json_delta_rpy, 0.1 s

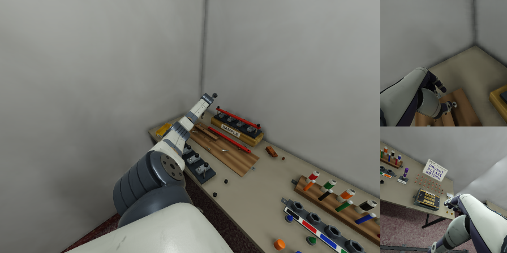R 337 -498 433, 0 0 -100, 100 0 0, 96, tips 15 -12 123, 21 106 124, 4 106 125, -13 107 122, -28 104 102. L 487 816 98, 24 8 -97, 30 -95 0, 12, tips 15 -28 125, 15 -66 126, 7 -44 74, -10 -40 66, -22 -39 59. Base. Head 67 36. Camera 84 80 608, 32 74 -59, 92 -40 0

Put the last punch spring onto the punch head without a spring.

{"left": {"position": {"x": -0.3, "y": -0.5, "z": -10.9}, "rotation": {"roll": -0.1, "pitch": -0.2, "yaw": 0.0}}}
